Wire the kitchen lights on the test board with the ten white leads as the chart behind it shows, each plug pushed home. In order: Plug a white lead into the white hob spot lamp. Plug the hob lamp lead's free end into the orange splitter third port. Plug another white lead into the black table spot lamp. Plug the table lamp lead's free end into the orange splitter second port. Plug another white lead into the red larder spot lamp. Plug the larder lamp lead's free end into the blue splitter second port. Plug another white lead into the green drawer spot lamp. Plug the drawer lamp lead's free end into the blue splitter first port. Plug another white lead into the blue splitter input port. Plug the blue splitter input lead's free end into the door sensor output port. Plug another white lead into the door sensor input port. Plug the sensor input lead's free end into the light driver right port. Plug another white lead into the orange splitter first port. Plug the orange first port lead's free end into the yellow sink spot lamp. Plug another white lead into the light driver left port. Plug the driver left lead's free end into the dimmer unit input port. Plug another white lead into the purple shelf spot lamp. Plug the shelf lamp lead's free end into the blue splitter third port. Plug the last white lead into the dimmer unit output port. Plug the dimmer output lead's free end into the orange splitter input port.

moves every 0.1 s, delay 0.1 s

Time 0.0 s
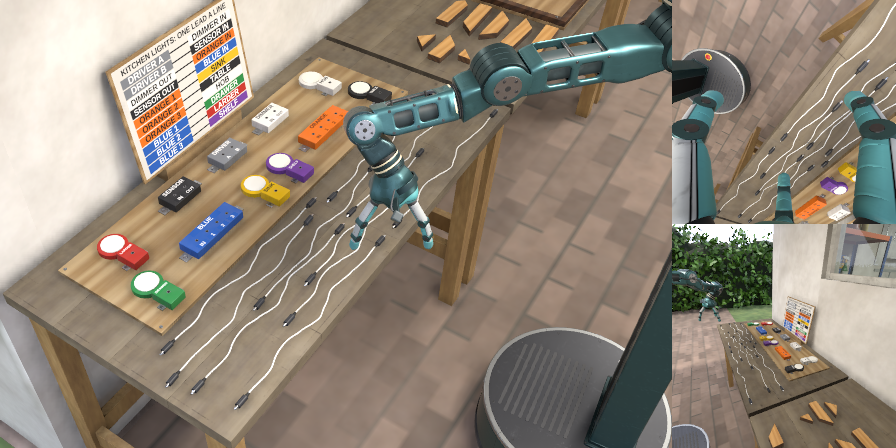C546 R526782523500600500413500548148t500416653i573542653m427542653e573705544

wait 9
R498501501500500501500
R490505507498498504500t500506500i495497500m505497500
R481509513495496508500t500512500i490494500m510494500
R479510517494494510500t500511500i490494500m510494500e504533515
R480508517495494511500t500509500i491495500m509495500e505534514
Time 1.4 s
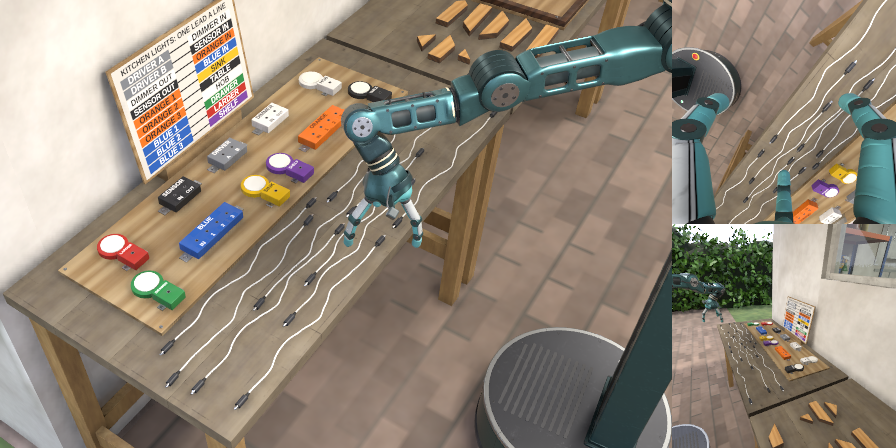C546 R521785526492600495411495545134t500425653i565538653m435538653e573710546

R482508517496495511500t500506500i491495500m509495500
R482508517496495510500t500505500i491495500m509495500
R481508520496493512500t500505500i491495500m509495500
R480507527496492515500t500507500i491495500m509495500
R482509532496491517500t500508500i491495500m509495500
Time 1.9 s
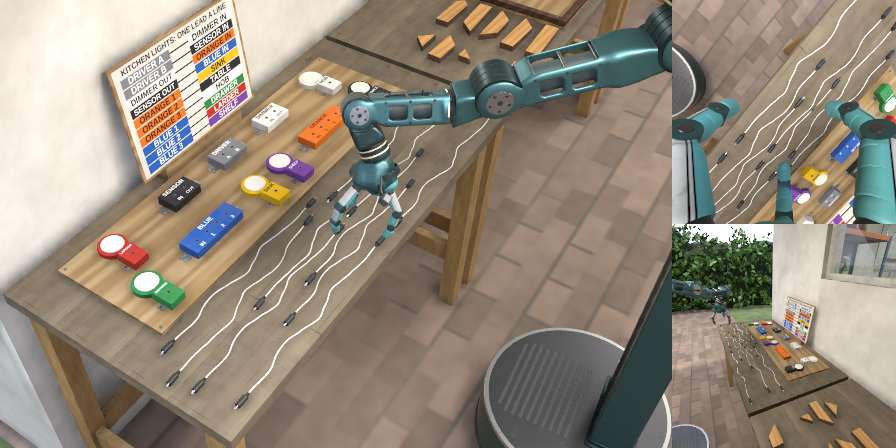C546 R510789536472595485409479535107t500435653i552530653m448530653e575720554

R484507538497489520500t500508500i490494500m510494500
R489506544498486523500t500508499i490494499m510494499
R497504548500484525500t500508500i490494495m510494495
R508501550504483525500t500508500i490494490m510494490
R520498549507483525500t500509500i489494485m511494485
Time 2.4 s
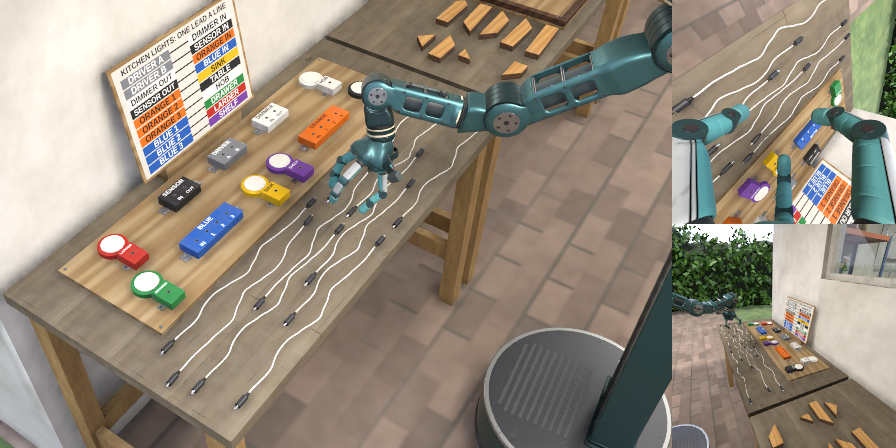C546 R504792559442576471419444514075t500447653i537521650m463521650e586743568

R532496545509483524500t500512494i490494489m510494489
R540495540511483522500t500512489i491495493m509495493
R547493534514484519500t500511487i491495498m509495498
R551493528515485516500t500511489i495497499m505497499
R554493522516486514500t500509494i495497500m505497500
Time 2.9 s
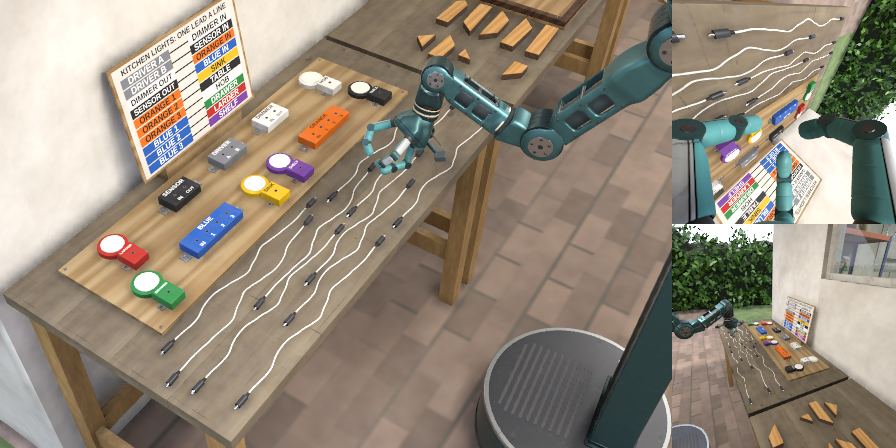C546 R527789583426556463451417474038t500467639i521512637m479512637e617769577

R555492516517487512500t500507498
R556491511517488510500t500505499i497498500m503498500
R556490507517489508500t500505500
R554490504517490506500t500505500
R546491501515491504500t500503499i498499498m502499498
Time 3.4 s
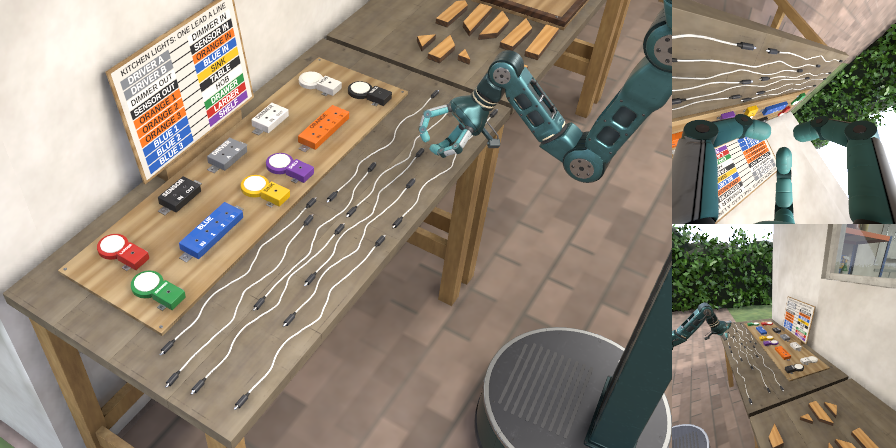C546 R555785589424554464472423443026t500476637i518510636m482510637e637777572

R532494499510494503500t500501500i501500500m499500500
R519496499506496502500t500501499i498499499m502499499
R507498499t500505498i494496497m506496497
Rt500500501i501500501m499500501
Rt500500501
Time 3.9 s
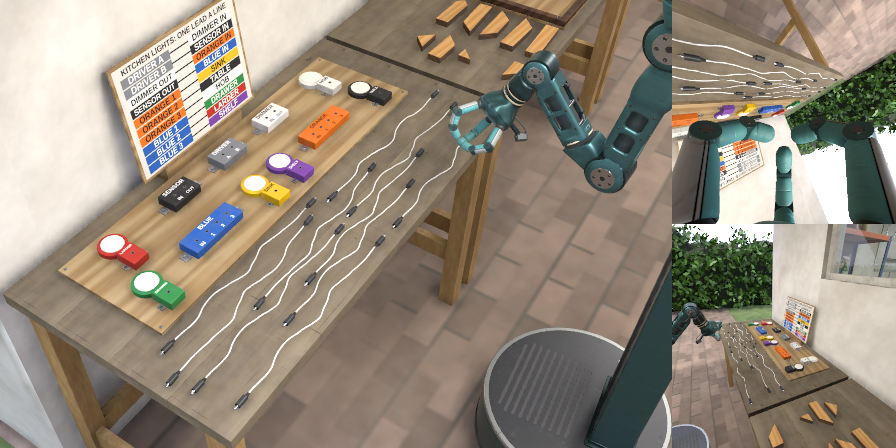C546 R568782588425556465480431430017t500481635i514508634m486508634e648780566

hold
R500500500 B502500501
B511500508
B526500518
B541501528
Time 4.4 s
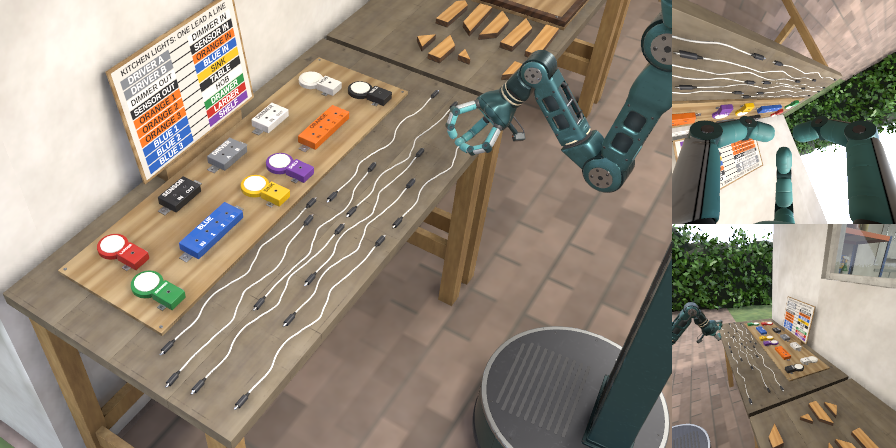C546 R566782588425556464482431430024t500479636i518510637m483510637e646780567

R493503503500500499500 B551502535
R493503502 B555502538
B553502535
B546501531
B534501523
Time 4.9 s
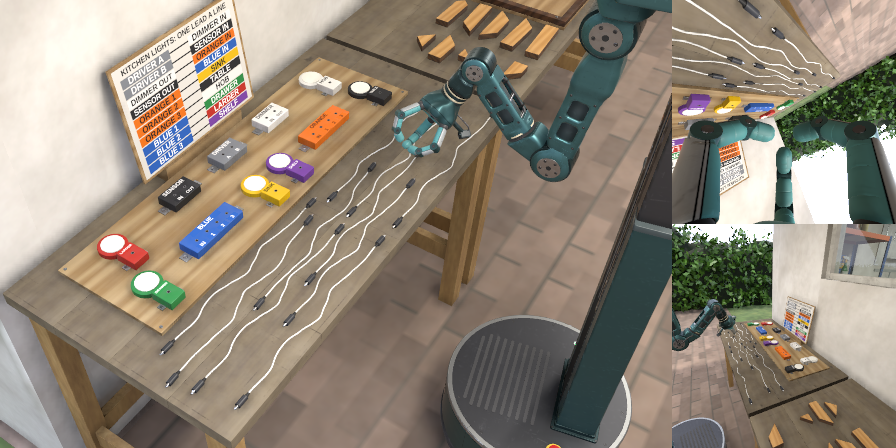C546 R534783586431557455490431428024t500479636i518510637m482510637e621780575

B519500513
R504498500 B508500500
B510500486
B521500471
B533499456
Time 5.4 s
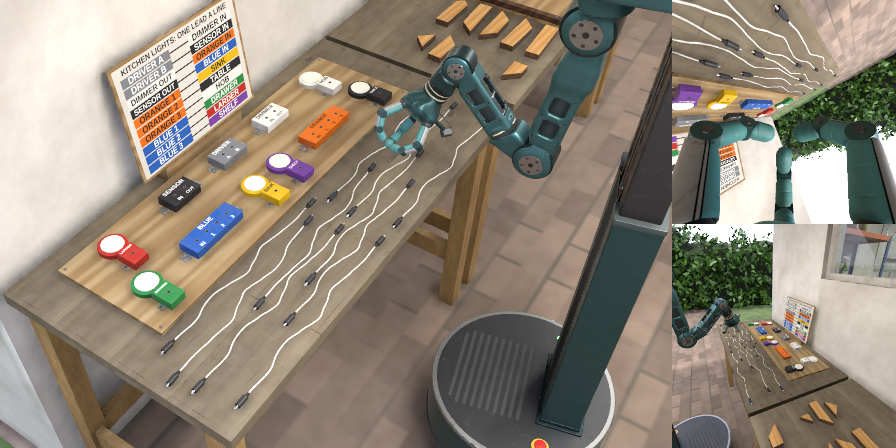C546 R527782588431556454491431428024t500479636i518510637m482510637e610780578

R493503504 B543498444
B551497436
B555497432
B557497429
B556496429
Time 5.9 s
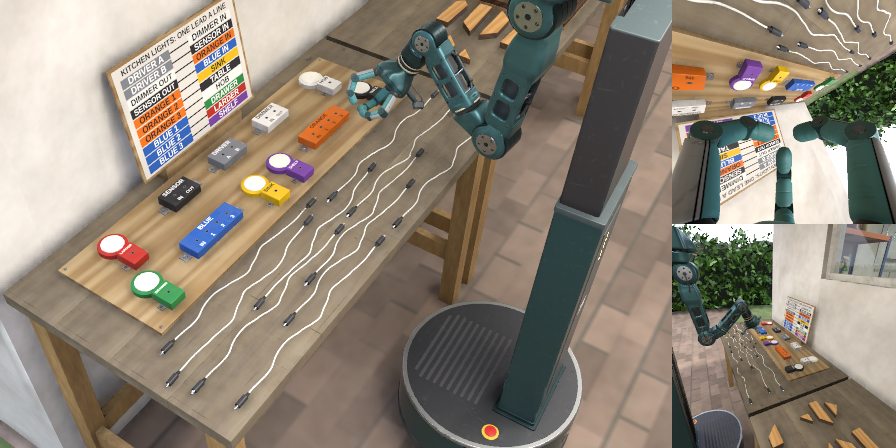C546 R510782625423557471475431432024t500479636i518510637m482510637e591780594

B552497433
B546497442
B538498452
B528499465
B517499480
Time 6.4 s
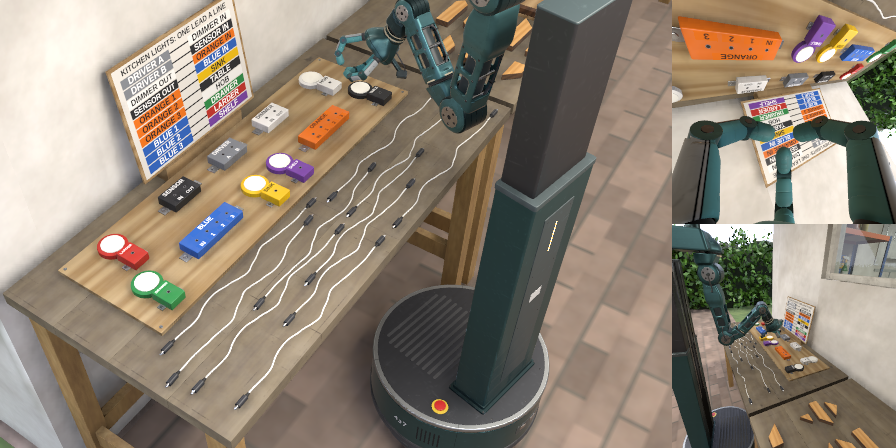C546 R504783663419557489460431439024t500479636i518510637m482510637e575780616

hold
R502499496
hold
hold
hold
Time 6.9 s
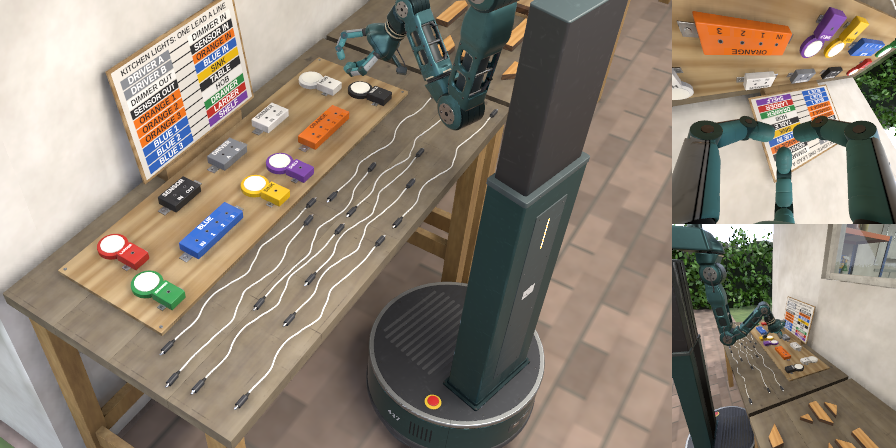C546 R504782666418557491459431440024t500479636i518510637m482510637e573780620

hold
hold
R500499499
hold
hold
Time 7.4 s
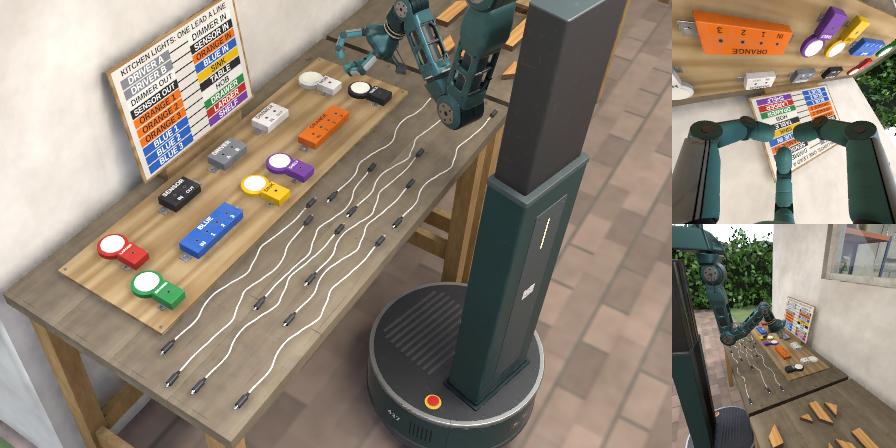C546 R504782666418557491459431440024t500479636i518510637m482510637e573780620

R510504507503497497500
R521508514505493494500
R532514521506490489500
R539520525507487484500
R542523526507485481500
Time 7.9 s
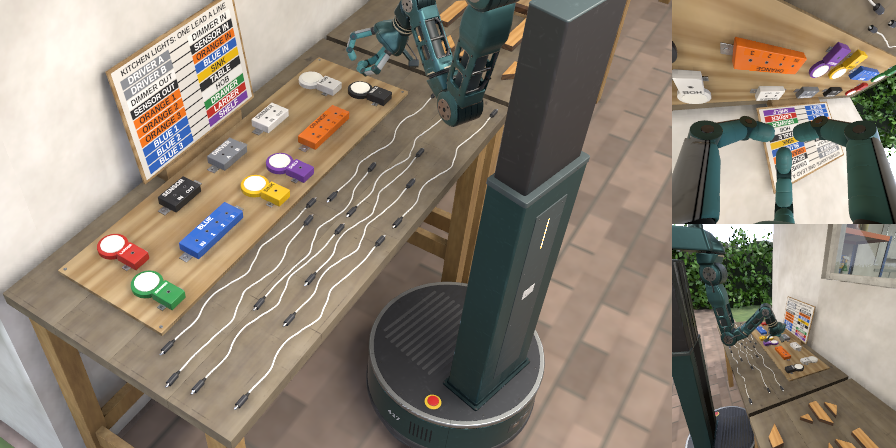C546 R515787673427567486459441430024t500479636i518510637m482510637e573780622

R542524526507485479500
R542524526506485479500
R542524526505485480500
R542524526507485481500
R542524526509485482500
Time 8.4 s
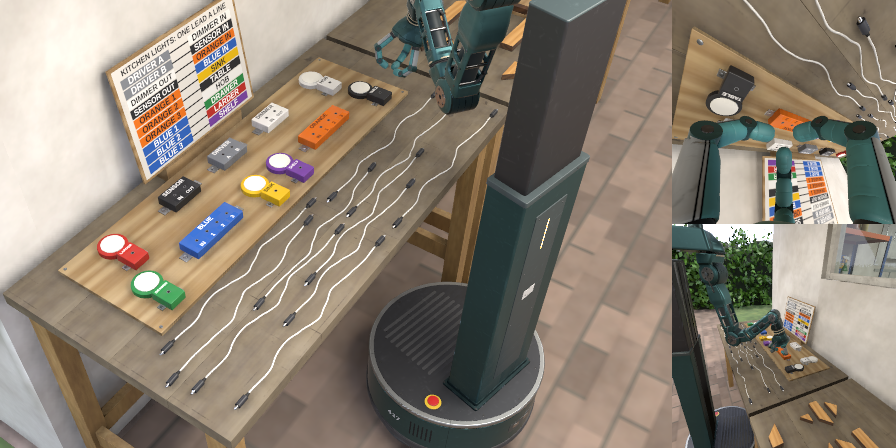C546 R539801687462590478464464414024t500479636i518510637m482510637e572778631

R541526525511485484500
R539529523513485485500
R534533520513486486500
R529533516513487488500
R520526511510490492500
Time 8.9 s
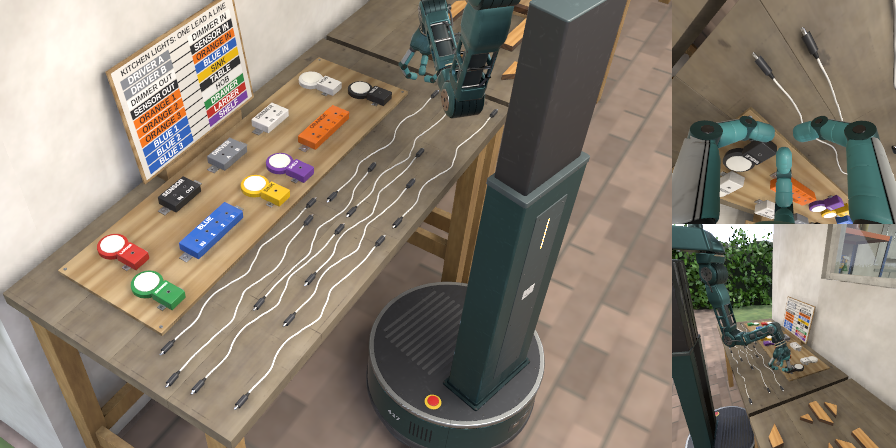C546 R560817700493599491483490402024t500479636i518510637m482510637e575779628

R511518506507494495500
R504509503504497497500
R500503501
hold
hold
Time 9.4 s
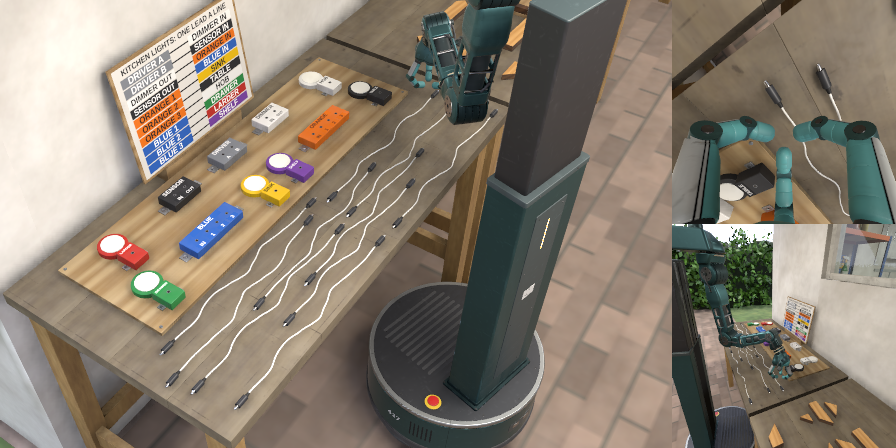C546 R565823703501600500491500400024t500479636i518510637m482510637e576780622

R500506500
R501514501500499501500
R501520501500498501500
R501523501
R501523501501498500500
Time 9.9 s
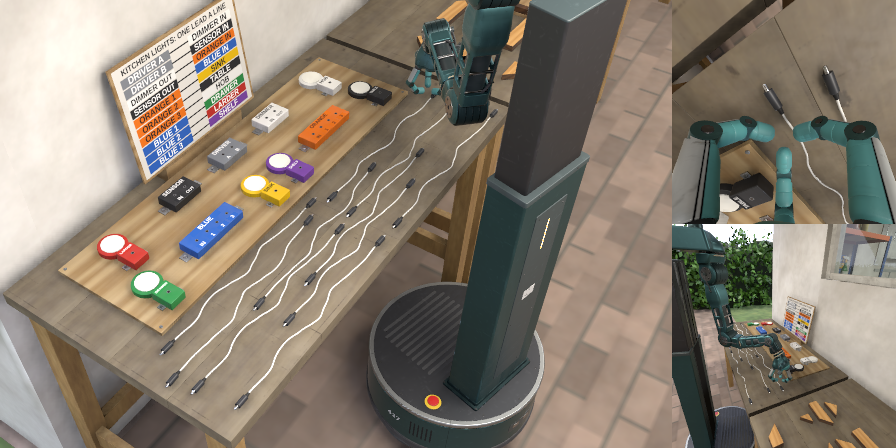C546 R565830703500600500493500400024t500479636i518510637m482510637e577780622

R500520501
R500514501
R500508500
R500503500
R500501500
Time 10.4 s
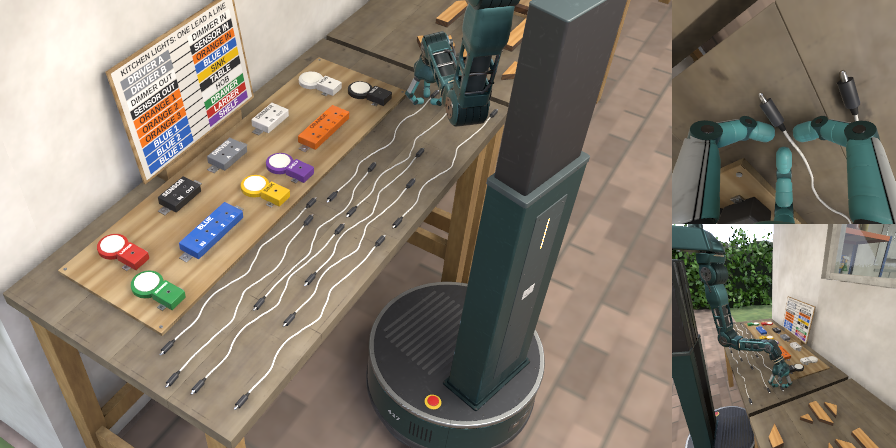C546 R565838704500600500494500400024t500479636i518510637m482510637e577780621

hold
hold
R500502500
R500504500
R500504500
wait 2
R500501500t500505500i496498500m504498500
R500499500
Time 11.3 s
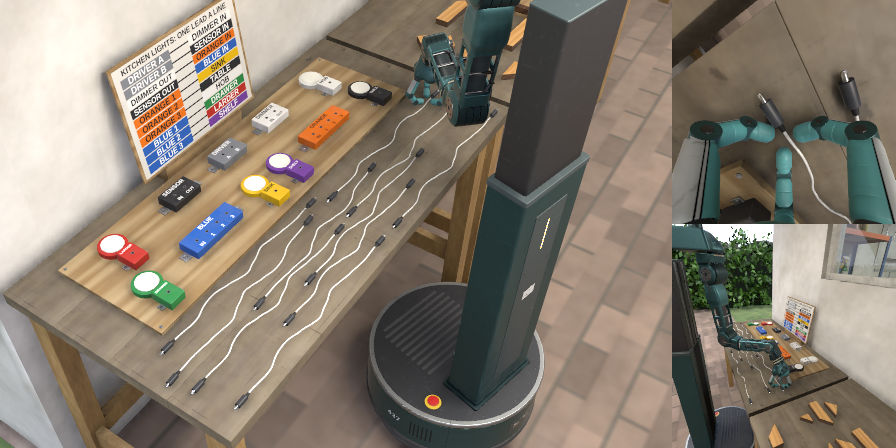C546 R565838704500600501494501400024t500480636i518510636m482510636e577780621

Rt500505500m504498500
Rt500504500i496498500m504498500
Rt500504500i496498500m504498500
Rt500504500i496498500m504498500
Rt500504500i496498500m504498500
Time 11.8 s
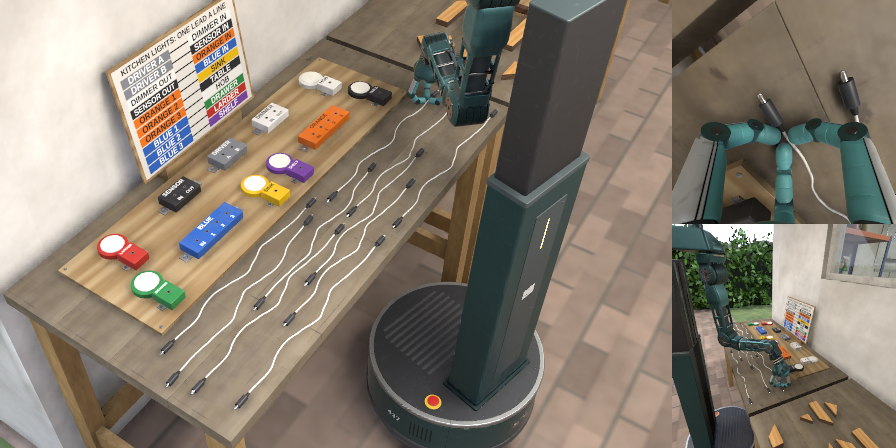C546 R565838704500600501494500400010t500487636i512507636m488507636e577780621

Rt500504500i496498500m504498500
Rt500504500i496498500m504498500
Rt500505500i495497500m505497500
Rm505497499
R500500500t500501499i497498499m503498499
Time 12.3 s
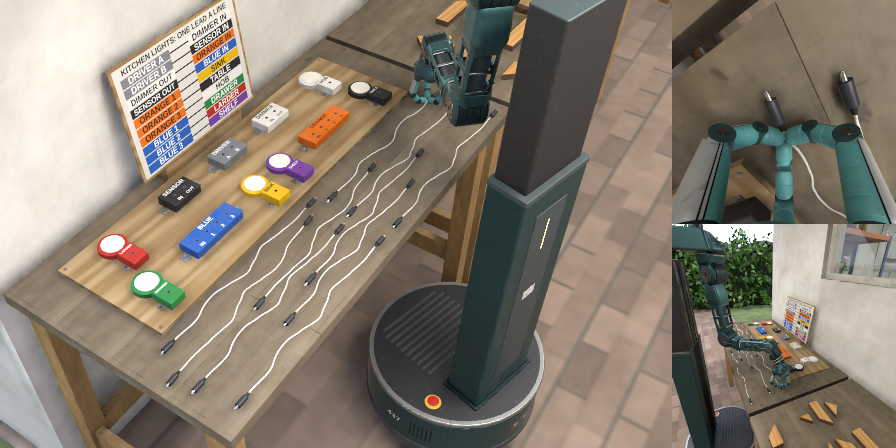C546 R565838704500600501494501400002t500492638i509505638m491505638e577780621

R500498500t500511491i486492487m514492487
R500493500t500520482i475486473m525486473
R498486500t500526475i470483461m531482460
R497481500t500523477i471483463m529483462
R496481501t500522478i471483464m529483463
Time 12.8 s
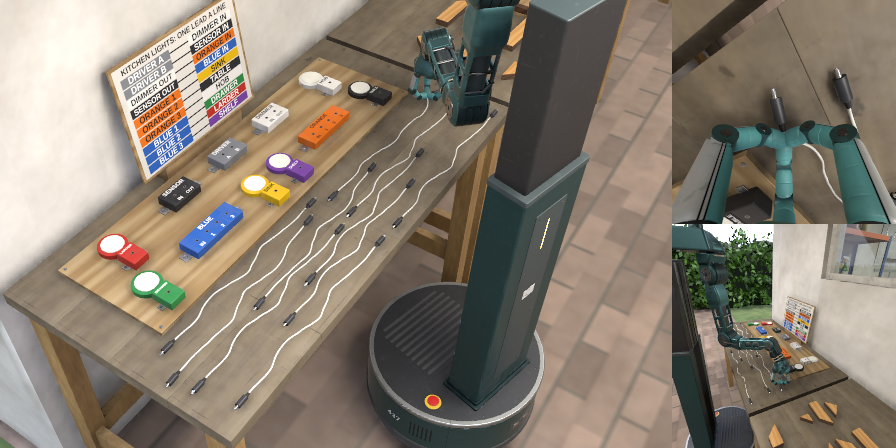C546 R565833704500600501494501400000t500495635i507504636m493504636e577780621

R495484501
R497491501
hold
R500500500
hold
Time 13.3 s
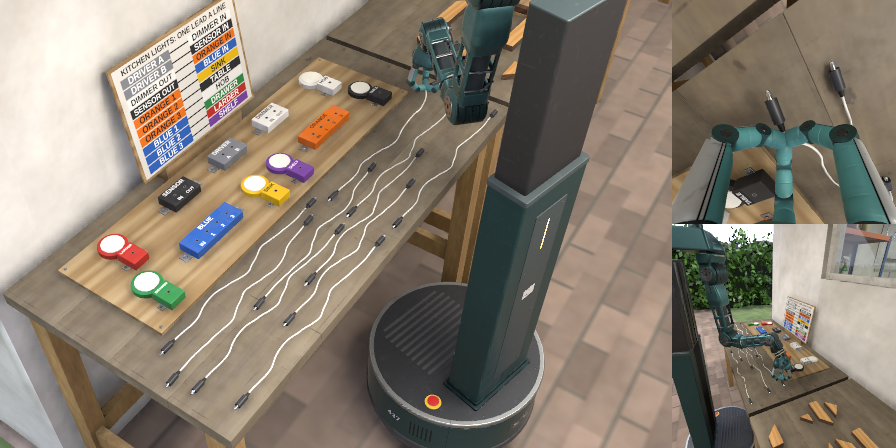C546 R564828704500600501494501400000t500495635i507504636m493504636e576780622

R500498500499500500500
R499486500498502502500
R496472501496504504500
R490458502494506506500
R481450503492507507500
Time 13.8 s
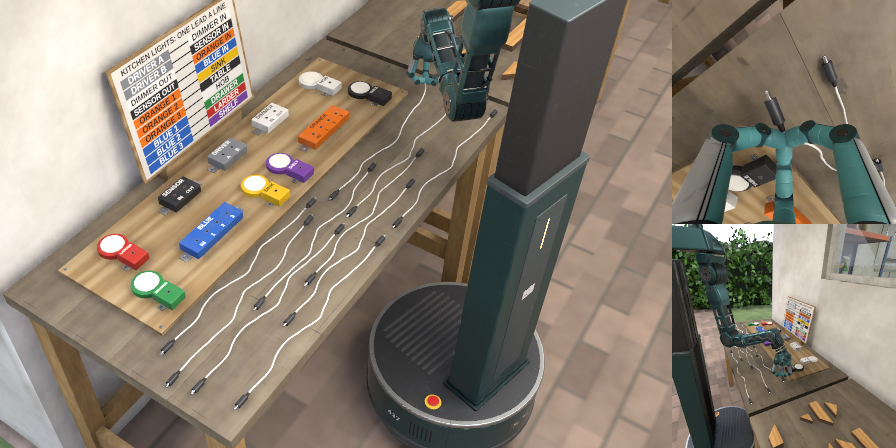C546 R562819704496600496490496401000t500495635i507504636m493504636e576779625

R465459504492507508500
R450474504492508509500
R442488504492508509500
R439496505492508509500
R439500505493508509500
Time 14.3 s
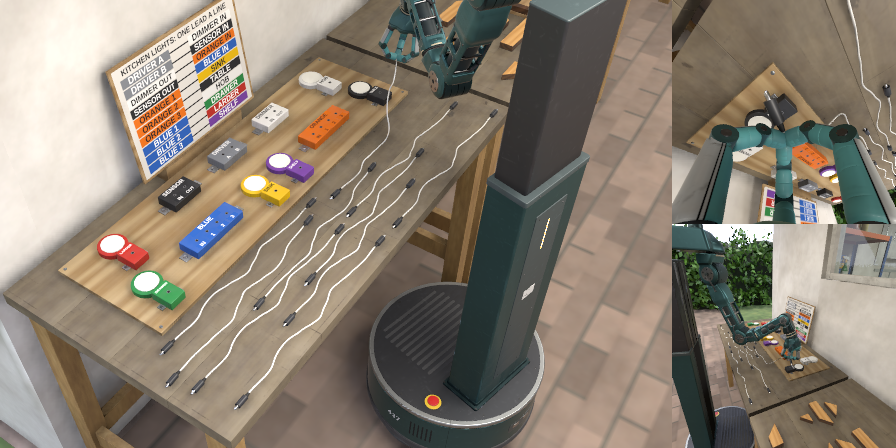C546 R538804706479596484478480405000t500495635i507504636m493504636e568774641

R440500505494508510500
R440500505494508510500
R439500504494508510500
R439502504495508511500
R441505505496508511500
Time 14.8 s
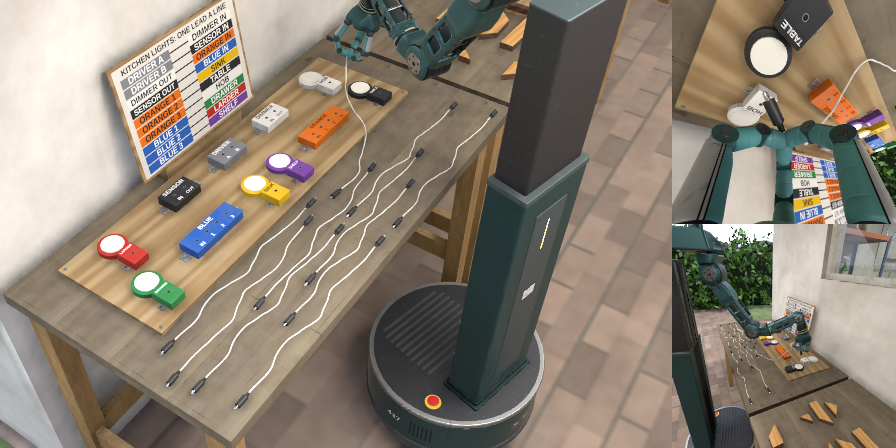C546 R504804708459588477469463412000t500495635i507504636m493504636e556767651

R450516506496508510500
R462526506496508509500
R480526505498506508500
R495520503499503505500
R502511502500502502500
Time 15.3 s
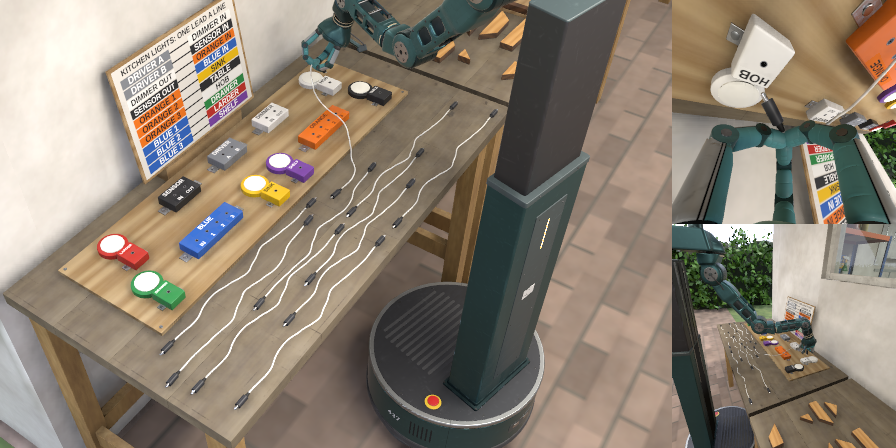C546 R483814711443579477466452419000t500495635i507504636m493504636e548761655

Rt500519482i473485470m527484469
R501501500t500517486i476486476m524486475
Rt500514489i480488481m520488480
Rt500511492i484491486m517490485
R500500500i483490485
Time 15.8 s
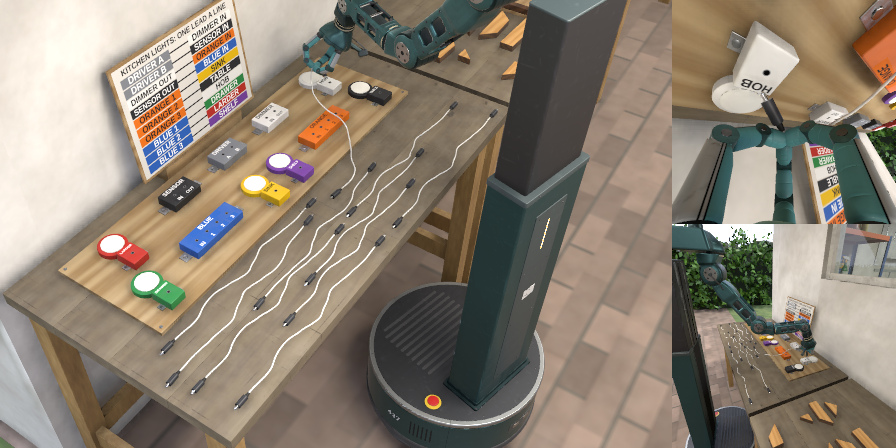C546 R483816711442578478465452420000t500495636i507504637m493504637e548762655

Rt500511491
R502501499500500501500t500512490i482490483m519489483
R506504498t500513489i481489482m519489482
R508506497499499501500m520489481
R509505497499499502500i480489481
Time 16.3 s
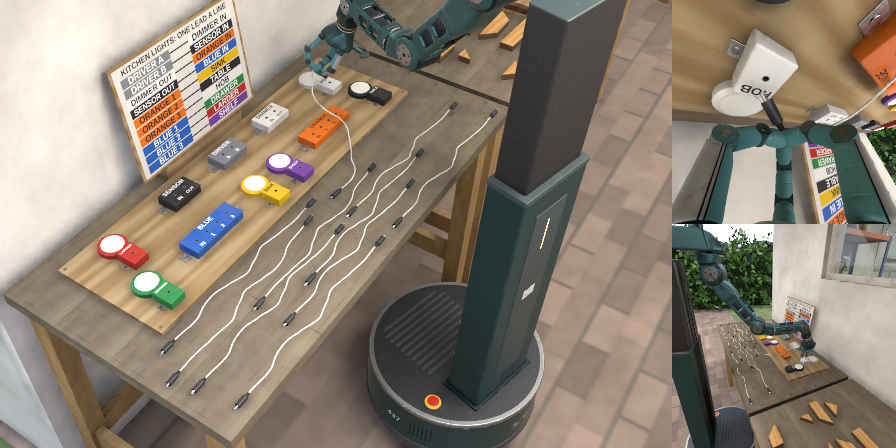C546 R485817710441578478466451420000t500495636i507504637m493504637e550763654

R506505498t500514488i480488480m521488480
R499505499m521488479
R494505500t500515487i479488478m522487478
R494505500i478487478
R496504500501500499500t500516486i478487477m523487476
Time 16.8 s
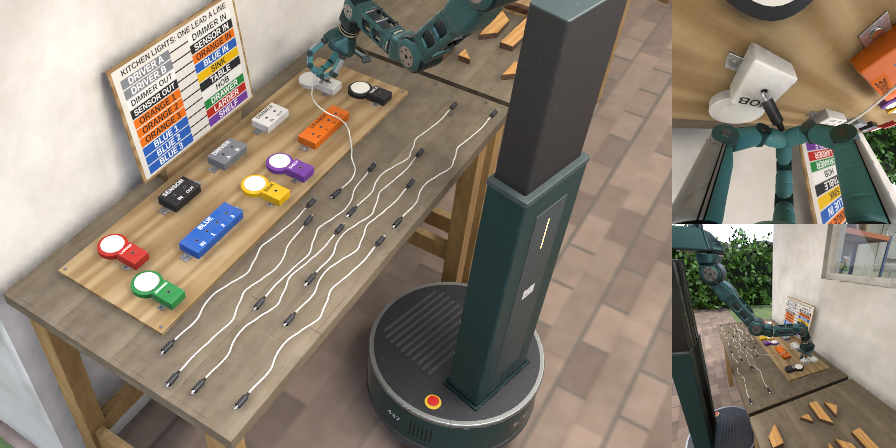C546 R485820710440577477467450420000t500495636i507504637m493504637e551764654

R500502499501500497500i477487476
R502500500502500495500t500517485m524486475
R503499501503500492500i476486475m524486474
R503499502505500489500t500517484i476486474
R503499502505500487500t500518484i475486473m525486473
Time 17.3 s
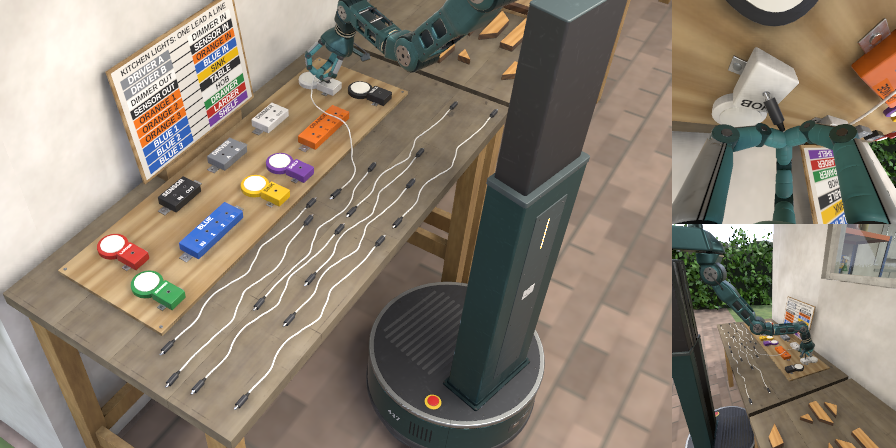C546 R486820710450584481462459417000t500495636i507504637m493504637e548763653

R504500502505500486500m525485472
R505500502505500486500t500518483i475485472m526485471
R506500503505500485500t500520481i473485469m527484468
R507503503505500485500t500521479i471484465m529483464
R507505503505500485500t500522478i470483463m530483462
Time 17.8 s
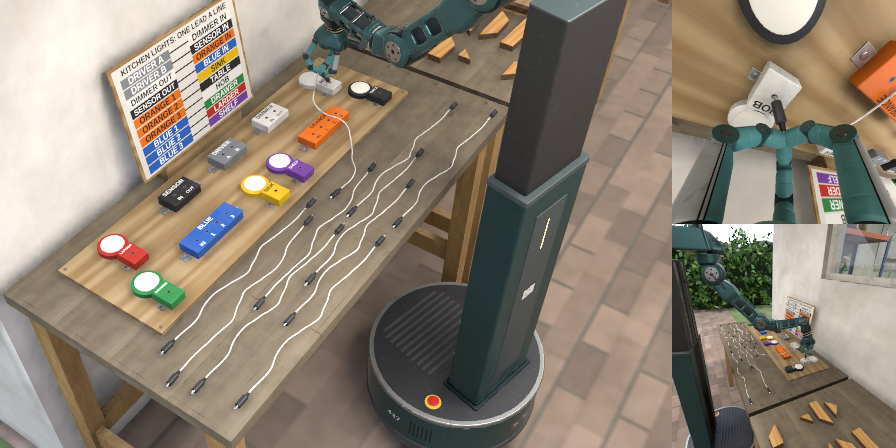C546 R488819712471595489454477414000t500496636i507504637m493504637e542759654

R508505503505500485500
R509506502505500485500m530483463
R508508502505500485500
R507509501503500488500
R505509499
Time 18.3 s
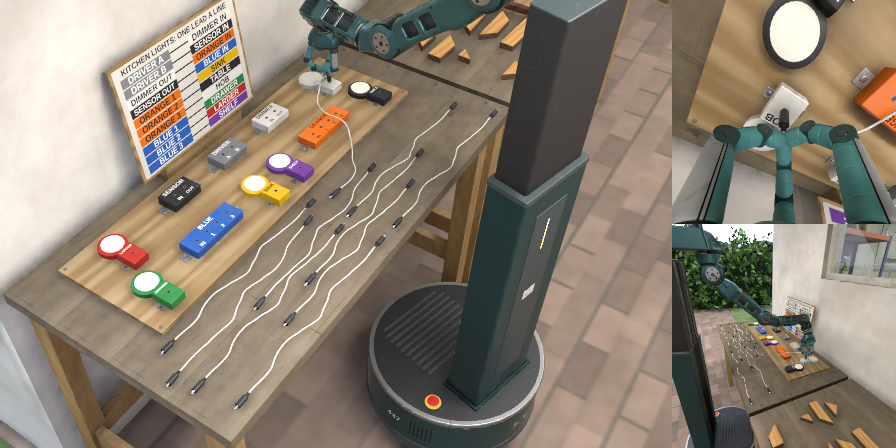C546 R492820714497600500451498413000t500496635i507504636m493504636e533754654

R504510498
R504511498
R503516498
R502522497
R501522497i471483465
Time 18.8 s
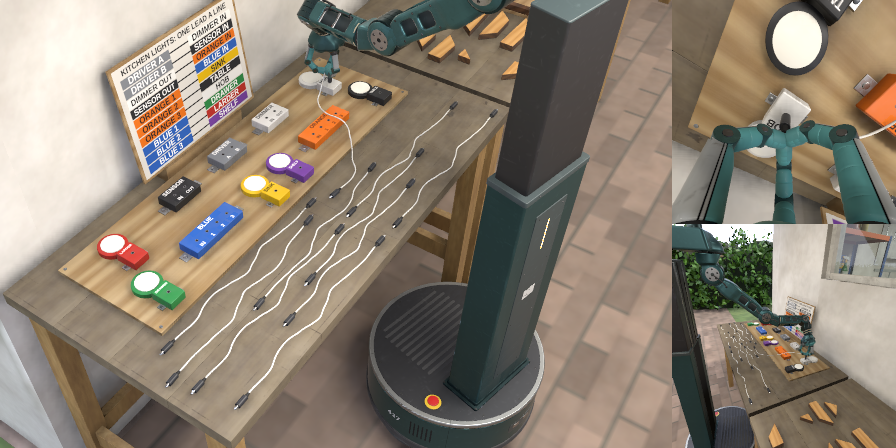C546 R493822714500600501451500413000t500497635i507504636m493504636e532752655

hold
Rm530483465
hold
hold
R502507499t500518482i474485471m527484470
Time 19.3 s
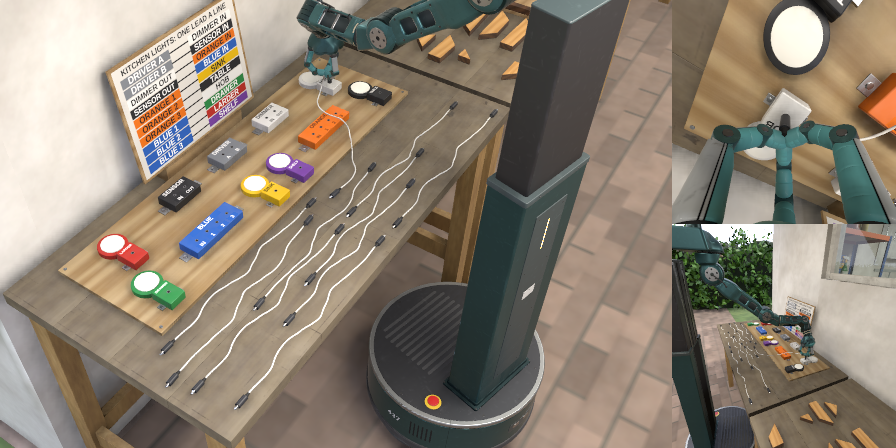C546 R493823714500600501451501413000t500497635i506504635m493504635e531751655

R501499499t500505492i486492487m514492486
R500498500t500489500i504502499m496502498
Rt500484502i512507502m489506501
Rt500483503i513508503m488507502
R501499498i513508504m490506502
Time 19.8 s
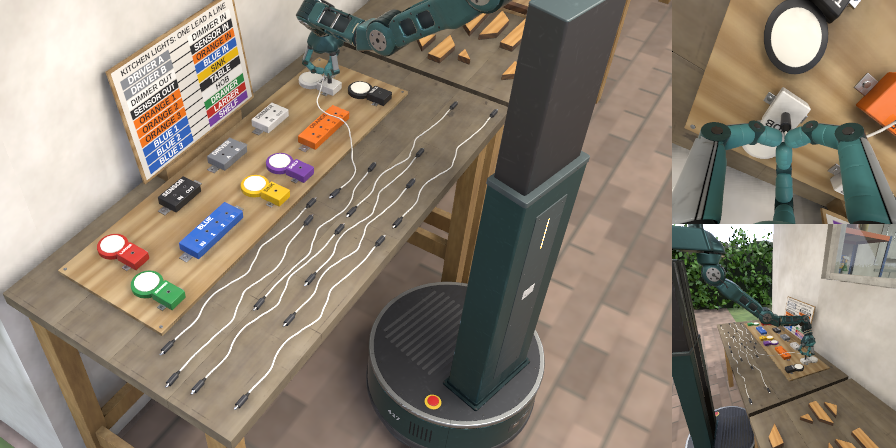C546 R493822714500600500450500413011t500485636i511506633m488507635e532752655

R501489496t500497501i511507504m496502501
R501478491501503501500t500501500i505503502
R504478472502517503500i499499500m501499500
R507485452503529506500i496498499
R508492447505529513500
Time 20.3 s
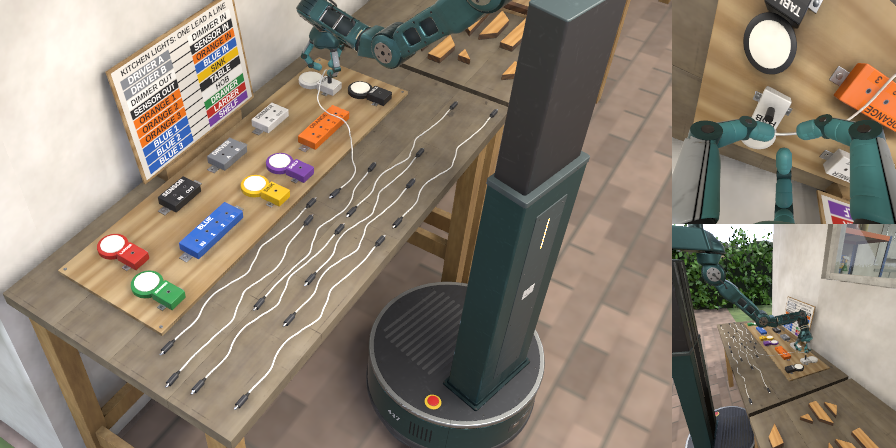C546 R494814706496600502437500423027t500479637i520512637m482511636e534757650

R508498450508522519500
R510502451507520524500
R510502449505522531500
R510502450501526534500
R509501454495528533500
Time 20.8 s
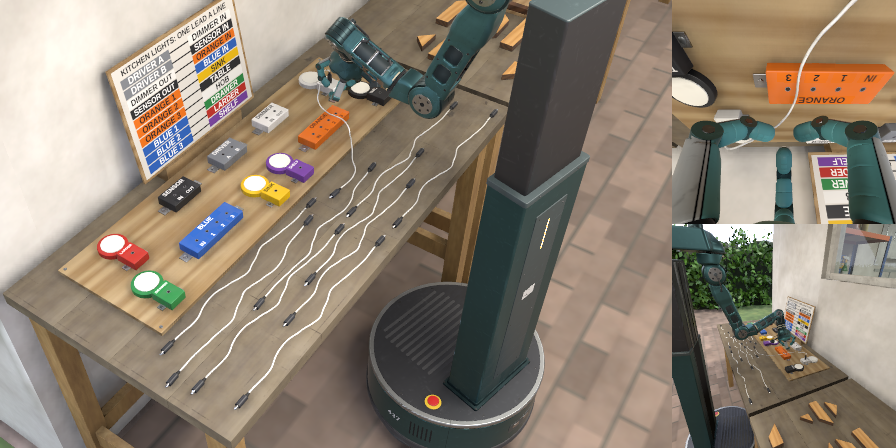C546 R497813678459588523415472455024t500480637i518510636m482510636e556776626

R508501458489530530500
R506502463483531526500
R504502467479531523500
R504501469476531520500
R504501470474531517500
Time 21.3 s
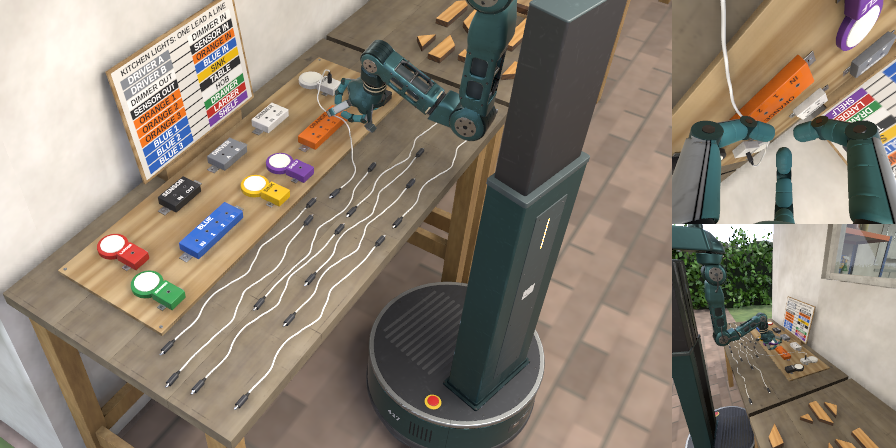C546 R500812658436569535432428517024t500480637i518510636m482510636e579781611

R503501471472531515500
R503500471470531512500
R504500471469530509500
R503500469468529505500
R503500467466528501500
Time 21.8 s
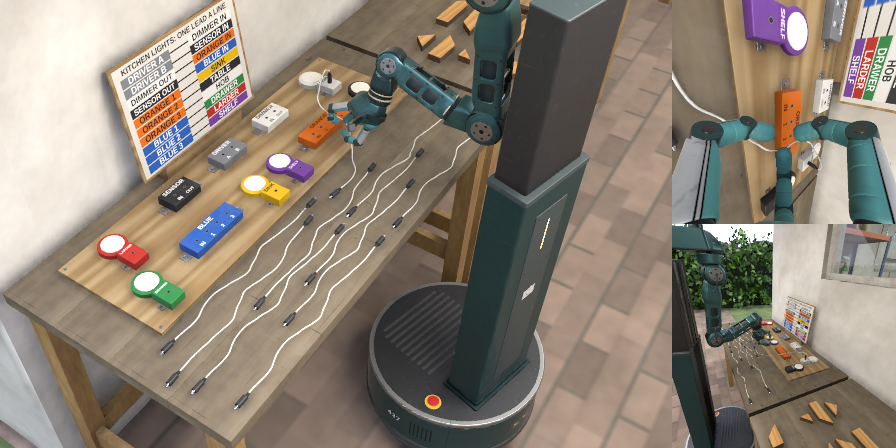C546 R503813642441574534478445581024t500480637i518510636m482510636e588780606

R504502463466526495500
R505507457467524487500
R503513458473518478500
R501519466482507470500
R500520476490501471500
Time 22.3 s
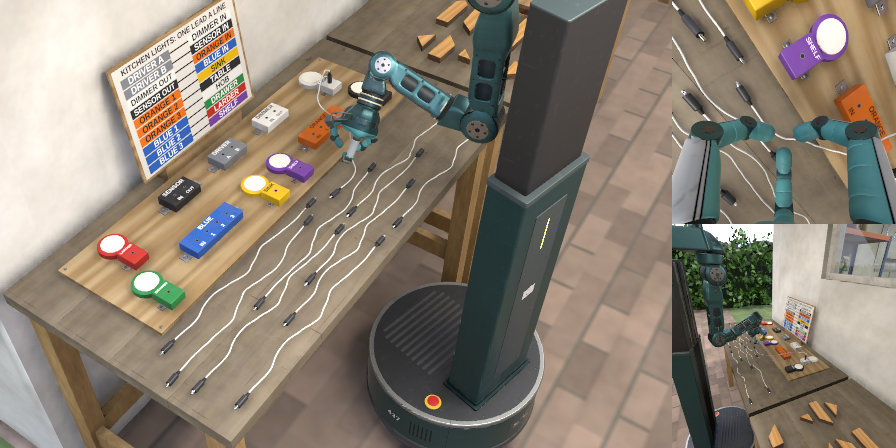C546 R506818618479598505512498599024t500480637i518510636m482510636e580781611

R499518484495502479500
R500512491498502488500
R501505496499501495500
hold
hold
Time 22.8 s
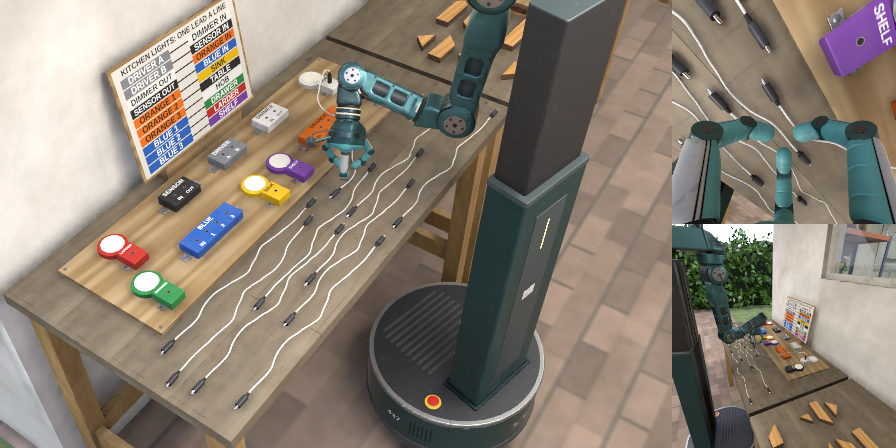C546 R506824613501600500514500599024t500480637i518510636m482510636e571780613

R500500501
hold
R500502500
R499509498
R497518496500499501500
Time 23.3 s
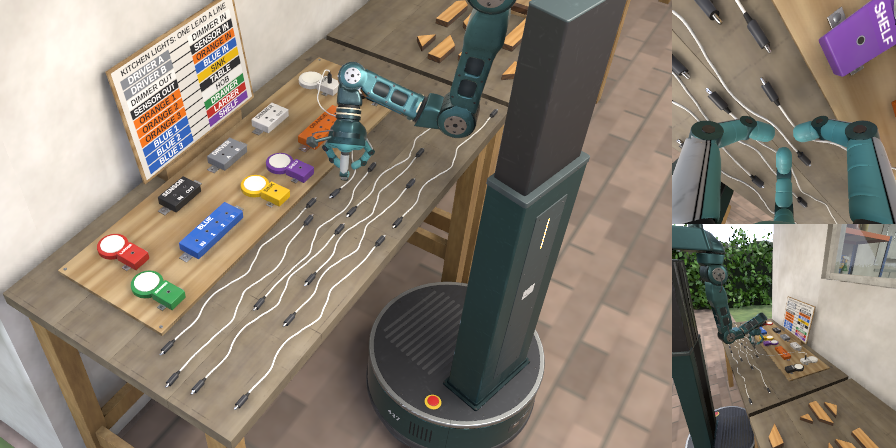C546 R506825613500600500514500599024t500480637i518510636m482510636e571780613

R496525496
R497528497500499500500
R498522498500499500500
R499513499
hold
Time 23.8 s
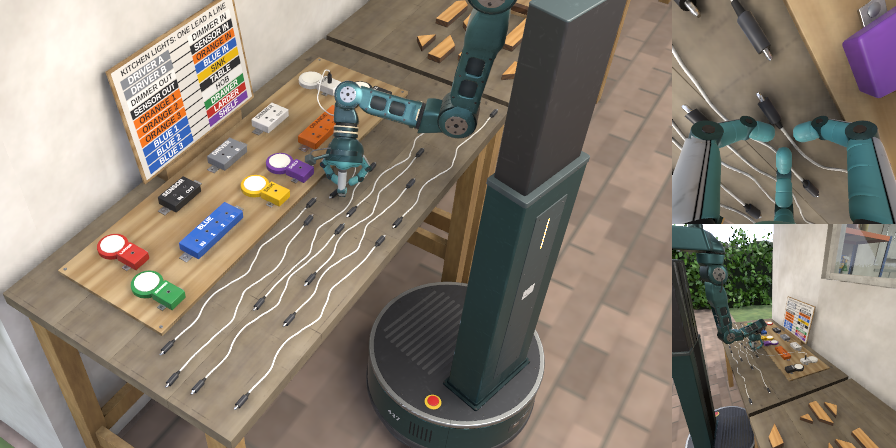C546 R505837611500600500512500599024t500480637i518510636m482510636e571780613

R501501500
hold
hold
R500501500t500502500i498499500m502499500
Rt500504500i496498500m504498500
R500501500t500504500i496498500m504498500
